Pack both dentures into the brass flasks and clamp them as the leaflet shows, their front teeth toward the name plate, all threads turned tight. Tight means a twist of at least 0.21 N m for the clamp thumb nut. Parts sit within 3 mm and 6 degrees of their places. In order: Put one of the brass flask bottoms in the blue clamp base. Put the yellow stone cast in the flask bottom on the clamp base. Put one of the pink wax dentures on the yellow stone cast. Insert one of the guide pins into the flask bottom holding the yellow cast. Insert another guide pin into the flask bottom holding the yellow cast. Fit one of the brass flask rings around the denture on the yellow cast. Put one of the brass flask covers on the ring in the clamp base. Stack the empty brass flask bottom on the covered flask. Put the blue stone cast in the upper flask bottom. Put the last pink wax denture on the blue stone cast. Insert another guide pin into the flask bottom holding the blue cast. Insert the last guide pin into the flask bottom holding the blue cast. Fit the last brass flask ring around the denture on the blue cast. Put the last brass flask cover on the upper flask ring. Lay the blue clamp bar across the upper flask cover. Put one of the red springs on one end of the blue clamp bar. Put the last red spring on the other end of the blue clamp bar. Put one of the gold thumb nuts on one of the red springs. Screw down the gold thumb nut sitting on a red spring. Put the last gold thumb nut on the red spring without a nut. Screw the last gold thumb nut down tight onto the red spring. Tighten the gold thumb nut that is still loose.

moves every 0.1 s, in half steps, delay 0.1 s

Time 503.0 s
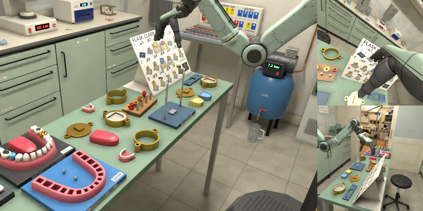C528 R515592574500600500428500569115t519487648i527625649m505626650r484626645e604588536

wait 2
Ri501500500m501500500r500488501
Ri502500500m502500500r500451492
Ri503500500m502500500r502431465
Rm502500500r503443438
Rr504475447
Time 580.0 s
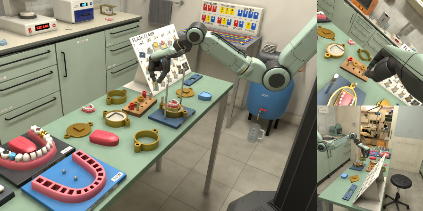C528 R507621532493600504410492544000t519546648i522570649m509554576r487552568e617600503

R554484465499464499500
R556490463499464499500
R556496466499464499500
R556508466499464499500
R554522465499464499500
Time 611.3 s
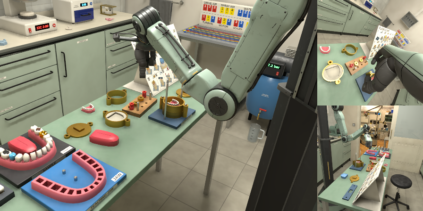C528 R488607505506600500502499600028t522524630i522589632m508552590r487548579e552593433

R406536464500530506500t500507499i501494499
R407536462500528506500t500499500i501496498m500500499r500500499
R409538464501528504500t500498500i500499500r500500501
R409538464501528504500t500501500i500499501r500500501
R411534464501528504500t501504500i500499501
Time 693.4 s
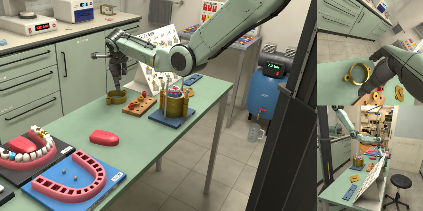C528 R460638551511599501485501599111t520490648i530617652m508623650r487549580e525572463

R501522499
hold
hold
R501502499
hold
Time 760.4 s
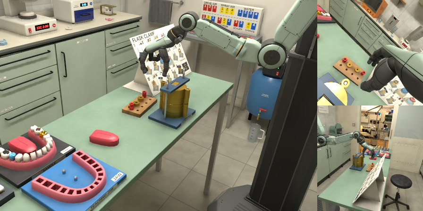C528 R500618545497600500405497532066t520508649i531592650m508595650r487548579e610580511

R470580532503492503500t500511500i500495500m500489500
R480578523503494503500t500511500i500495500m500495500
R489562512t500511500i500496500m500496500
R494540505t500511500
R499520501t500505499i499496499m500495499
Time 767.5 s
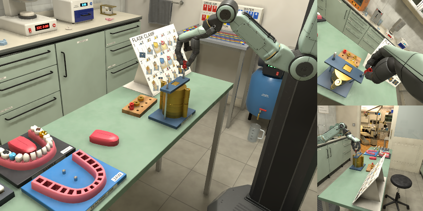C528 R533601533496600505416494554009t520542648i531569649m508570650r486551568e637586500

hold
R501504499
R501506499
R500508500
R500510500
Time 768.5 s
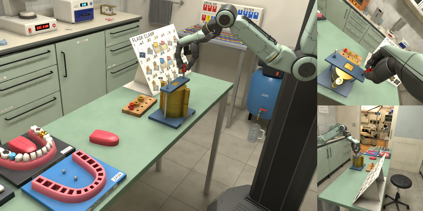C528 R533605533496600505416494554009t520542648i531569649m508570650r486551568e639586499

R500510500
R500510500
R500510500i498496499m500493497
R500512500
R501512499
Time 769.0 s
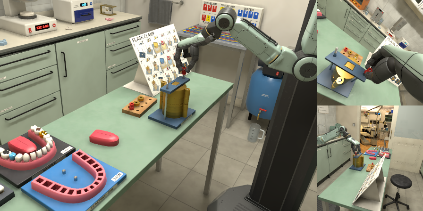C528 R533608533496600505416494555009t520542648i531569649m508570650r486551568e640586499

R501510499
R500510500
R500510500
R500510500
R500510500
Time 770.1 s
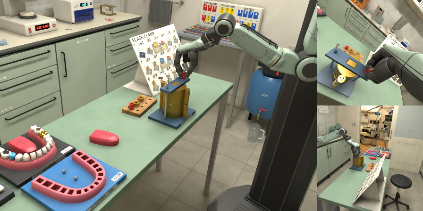C528 R533613533496600505416494554009t520542648i530569650m508570649r486551568e642586498

R500502500t500506498i500497499m500496498
R500500500t500501500i500499500m500499500
Rt500499500i500501500m500501500
hold
Rt500499500i500501500m500501500
R500498500i500501500m500501500
R500488500t500496500i499505500m500505500
R500474500t500494500i500508500m500508500r500498505
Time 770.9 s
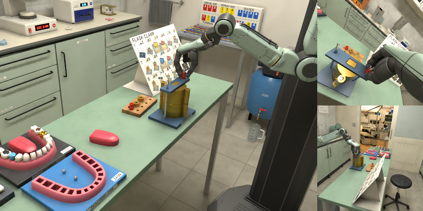C528 R533613533496600505416494555013t519539649i531571650m508572650r486551568e642586498

R500470500m500506500r500497508
R500474500m500502500r500497508
R501484499r500499506
Rr500500504
R500500500i500499500
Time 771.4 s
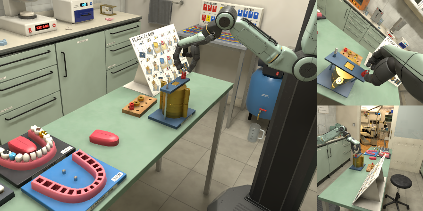C528 R533607534496600505416494554026t519534648i531579650m508579650r487548576e640586499

hold
R499498499t500499500i500501500m500501500
R491490490500502500500i500501500
R480482478
R464474460500504500500
R448472445499506499500
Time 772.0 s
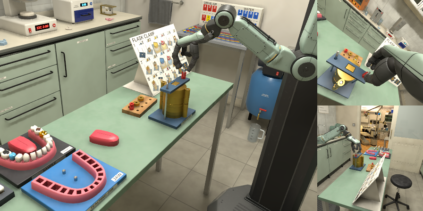C528 R531605531496600505417494555028t519533648i531580650m508580650r487548579e637586499

R431480441499508499500
R422492443500508500500
R416510454499508501500
R414528467499508501500
R416546484499508501500
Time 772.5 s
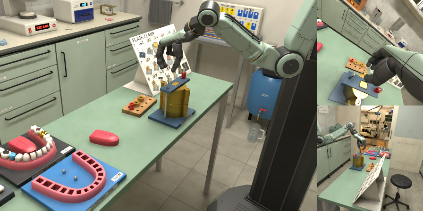C528 R512602516497600505421495561028t519533649i531580650m508580650r487548579e619583498

R422560497499508501500
R430570509499506501500
R438576518500506503500
R445580525498504504500
R450582528498504504500
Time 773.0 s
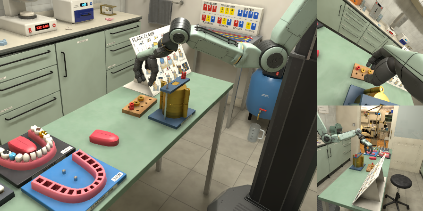C528 R493616515498600504425496566028t519533648i531580650m508580650r487548579e603578497

R457580527500504503500
R465574524
R475556520500502503500
R486538515
R495518510
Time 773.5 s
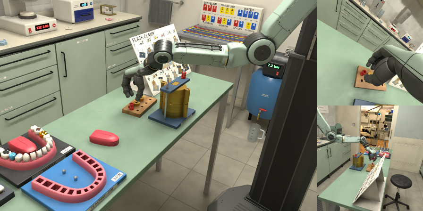C528 R480638522497600504428495569028t519533648i531580650m508580650r487548579e592573499

hold
hold
R501502499
hold
hold
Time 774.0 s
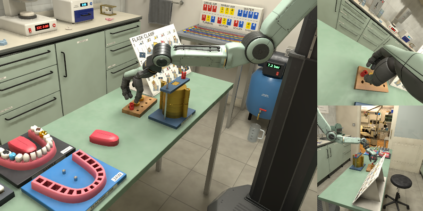C528 R479640523496600504428495569028t519533648i531580650m508580650r487548579e592572500

hold
R500516500
R501532499
R501534499
R499526499
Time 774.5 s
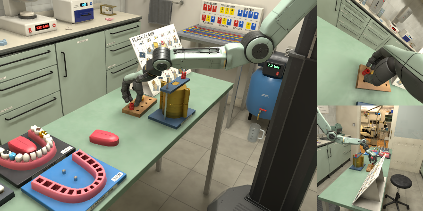C528 R480644523496600504428495569028t519533648i531580650m508580650r487548579e591572500

R499514499
hold
hold
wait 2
Rt500503500i500497500m500497500
Rt500505500i500495500m500496500
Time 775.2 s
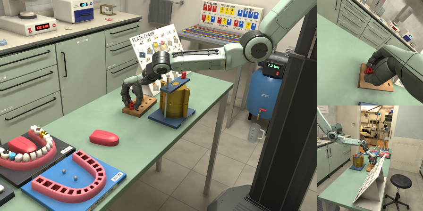C528 R479648522496600504428495569028t519533648i531580650m508580650r487548579e590571500

Rm500496500
Rt500504500i500495500m500495500
Rt500504500i500495500m500495500
Rt500504500i500495500m500495500
Rt500504500i500495500m500495500
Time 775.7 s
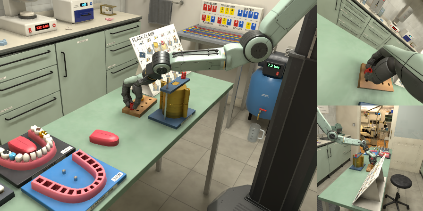C528 R479648522496600504428495569013t519539649i531572650m508572650r487548579e590571500

Rt500501500i500499500m501500500
Rt500505498i499498499m500499499
Rt501510497i499496498m500497498r500500497
Rt501512496i499494498m499494497r500500496
hold
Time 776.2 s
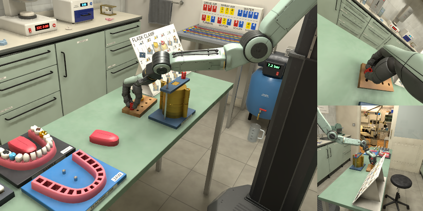C528 R479648522496600504428495569010t519541648i531570650m508571650r487548577e590571500

Rt501511497i499494498m500494498r500500497
Rr500500497
Rr500500497
Rr500501497
hold
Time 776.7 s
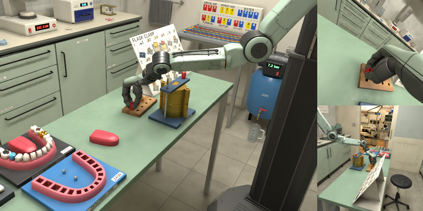C528 R479648522496600504428495569009t520542648i531569650m508570650r487548572e590571500

R500490500r500501497
R500476500
R503456500
R504434499r500502498
R513420494
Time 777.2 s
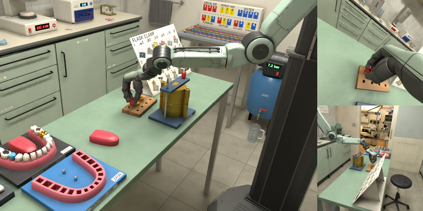C528 R480641522496600504428495569009t520542648i531569650m508570650r487550569e592572500

R528418486499496499500
R541420480499494499500
R552422475501492499500
R560424471501490499500
R563426471499490499500
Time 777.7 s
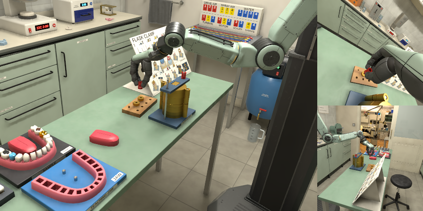C528 R490618517495600504425494565009t520542648i531569650m508570650r487551567e601577498

R563426468499492499500
R563428468500492497500
R566434468500490497500
R568452466500490497500
R561476469500490497500
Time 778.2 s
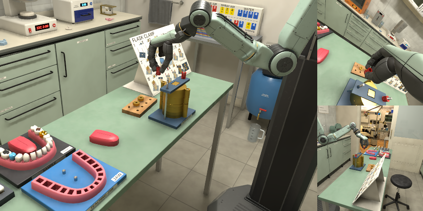C528 R507599509495600503419494558009t520542648i531569650m508570650r487551567e613582497

R538504482
R517518492
hold
R500504500499500499500
hold
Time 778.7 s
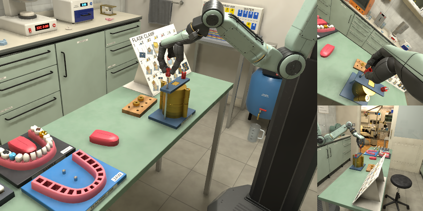C528 R515599505496600503417495556009t520542648i531569650m508570650r487551567e621584496

hold
hold
hold
hold
R499502499
R501506499501500501500
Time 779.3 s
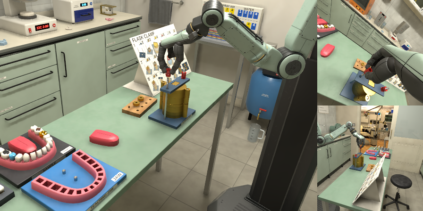C528 R515599505496600503417495556009t520542648i531569650m508570650r487551567e621584496

R501508499503500503500
R501506499
R500504500
R500506500
R500506500
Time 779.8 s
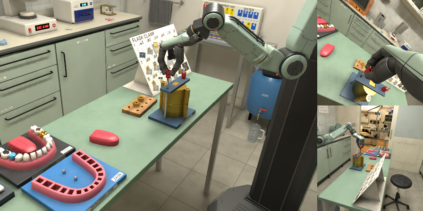C528 R515601505495600504417493556009t520542648i531569650m508570650r487551567e622584496

R500504500
R500504500
R500508500
R500510500
R500510500
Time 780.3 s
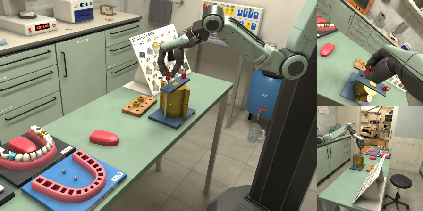C528 R515602505495600504417493556009t520542648i531569650m508570650r487551567e623584496

R500510500
R500510500
R500510500
R500510500
R503510500
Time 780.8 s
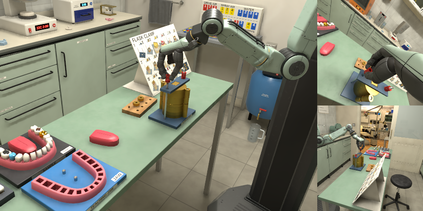C528 R515606505495600504417493556009t520542648i531569650m508570650r487551567e624584496

R503510500
R500512500
R500510500
R500510500
R500510500
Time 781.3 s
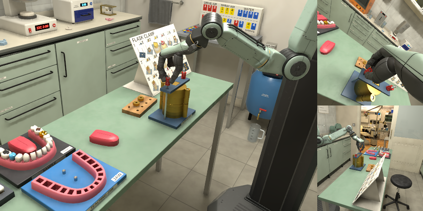C528 R515609505495600504417493556009t520542648i531569650m508570650r487551567e626585496

R500510500
R500510500t502511497m499494497
R500510500
R500510500
R500510500
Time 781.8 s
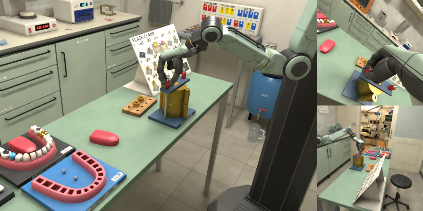C528 R515612505495600504417493556009t520542648i531570650m508570649r487551567e627585497

R500508500
hold
hold
Rt500507498i499497499m500497499
R500500500t500501500i500499500m500499500
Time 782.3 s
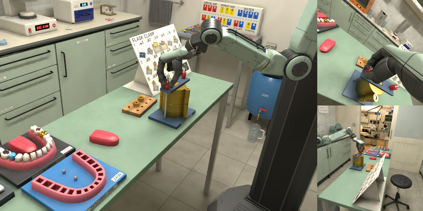C528 R515613505495600504417493556009t520542648i531570650m508570649r487551567e627585497

Rt500499500i500501500m500501500
hold
Rt500499500i500501500m500501500
R500498500t500499500i500501500m500501500
R501486499t500496500i500504500m500504500
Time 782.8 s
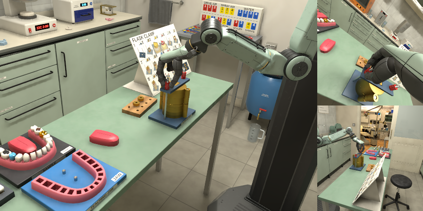C528 R515613505495600504417493556013t520540649i531571650m508572650r487551567e627585497

R500474500t500494500i500508500m500507500r500498505
R500470500i500506500r500499506
R500474500r500499506
R500484500r500499507
hold
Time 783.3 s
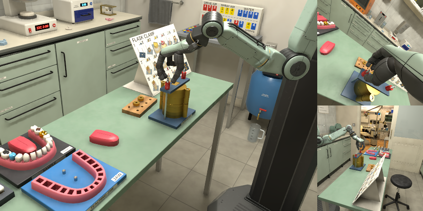C528 R515607505494600504417493556026t520534649i531579650m508579650r487550574e625585496

Rr500499504
hold
R500498500t500498500i500502500m501502500
R496482504t500495500i500505500m501505500
R487466509t500494500i500506500m500506500
R464468529499506499500
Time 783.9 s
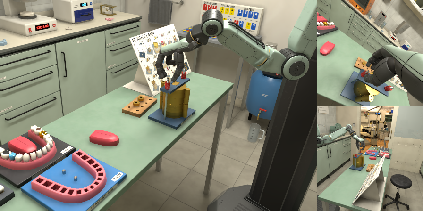C528 R515605505495600504417493556030t520531649i531581650m508581650r487548579e624584496

R442480549497510497500
R436512552497510497500
R446540545497508497500
R464544532499506499500
R478536520
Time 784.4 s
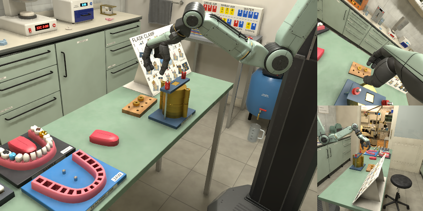C528 R501605516498600502421497561039t520528648i531585650m508585650r487548579e609580499

R484532515501504501500
R481532515500504500500
R473542521500504500500
R467554527500504500500
R461568535499506499500
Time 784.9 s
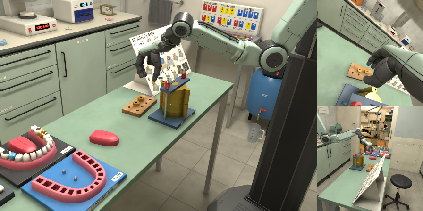C528 R495615522499600502423498564039t520527649i531585650m508585650r487548579e605579500

R455578537497508500500
R461584532499506501500
R470586527500504500500
R484572515
R494548505500502503500
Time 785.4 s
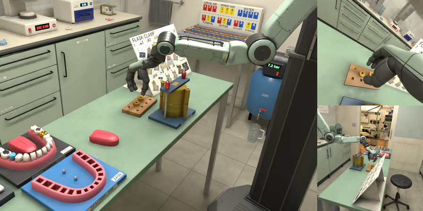C528 R484637531501600500427501568039t520527649i531585650m508585650r487548579e595574504

R500526500
hold
hold
hold
hold
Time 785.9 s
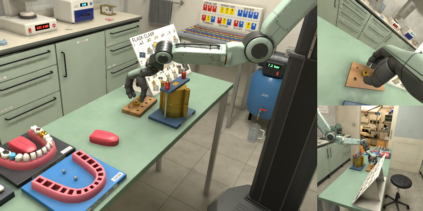C528 R484643531500600500428500569039t520527649i531585650m508585650r487548579e593573504

hold
hold
R501514501
R501526504501500499500
R500528503
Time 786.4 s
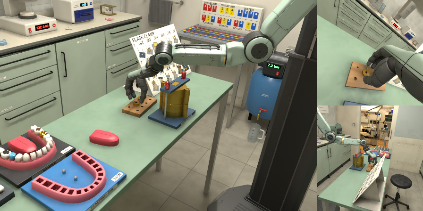C528 R484646532500600500428500569039t520527649i531585650m508585650r487548579e593573504

R500522500
R501514499
hold
hold
Rt500502500i500498500m500499500
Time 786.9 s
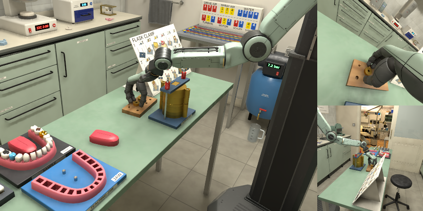C528 R484649532500600500428500569039t520527649i531585650m508585650r487548579e592572504

Rt500506500i500495500m500495500
Rt500505500i500495500
Rt500504500i500494500m500495500
Rt500503500i500499500m500495500
Rt500504500m500495500
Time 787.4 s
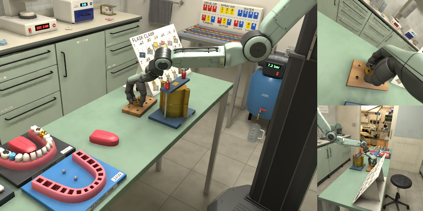C528 R484650532500600500428500569028t520533649i531580650m508579650r487548579e592572504

Rt500499500m500495500
Rm500495500
Rt500504499i499496499m500499499
Rt501514497i499493498m500498498r500500498
Rt501521494i499490497m500495497r500500496
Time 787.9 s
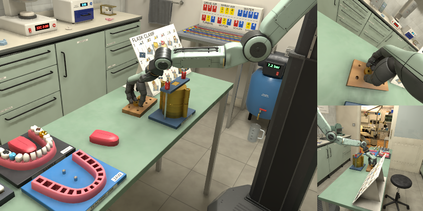C528 R484650532500600500428500569024t520534649i531579650m508575650r487548579e592572504

Rt501520494i499492498m500491496
Rr500500497
Rt501517495r500500497
Rr500500497
Rr500501497
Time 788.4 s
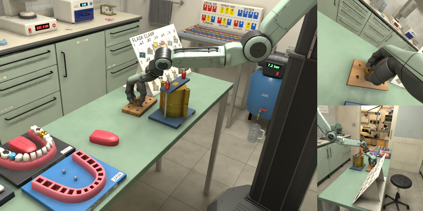C528 R484650532500600500428500569021t520537648i531577649m508576649r487548573e592572504

Rr500501497
R500496500
R500484500r500501497
R501466499
R504442496
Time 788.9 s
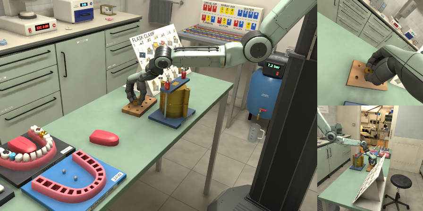C528 R484647532500600500428500569021t520537648i531577649m508575649r487550569e592572504

R509422492500498500500r500502499
R519410483500496500500
R533410473499494499500
R540412464499494499500
R548416457500492497500
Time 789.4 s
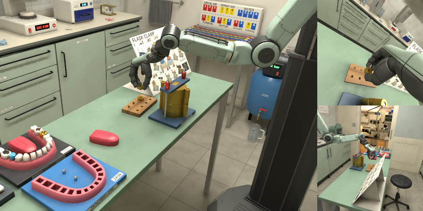C528 R489625527500600500425500567021t520537648i531577649m508575649r487552567e599576502

R552420456500490497500
R554424455499492499500
R555426451499492499500
R558432451500490497500
R559444449500488497500
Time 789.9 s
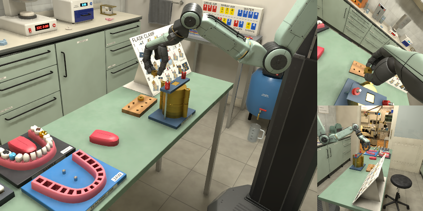C528 R504603515499600501420499560021t520537648i531577649m508575649r487552567e609580499

R555458451500490497500
R539482465499494499500
R518504484499496499500
R506510495
hold
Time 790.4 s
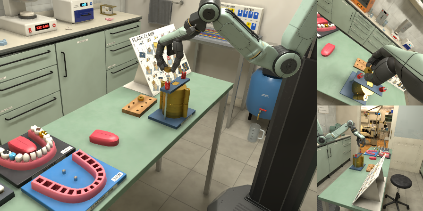C528 R514597506500600501416500555021t520537648i531577649m508575649r487552567e617583497

hold
hold
hold
hold
R500500500
